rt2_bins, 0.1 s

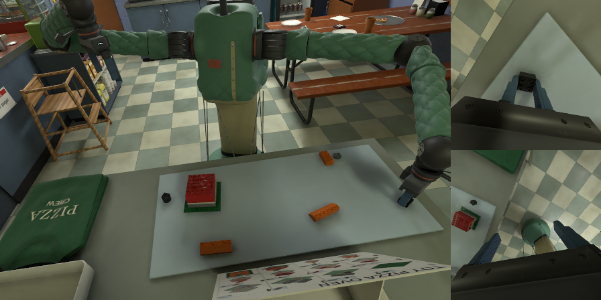R 576 -321 386, 0 0 -100, -52 -85 0, 110. L 713 709 26, -1 0 -100, 72 -69 -1, 30. Base. Camera 1290 279 715, -72 -20 -66, -20 98 -8

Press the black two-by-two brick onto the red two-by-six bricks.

0 128 128 128 128 128 128 0 130 119 132 127 128 126 252 128 128 128
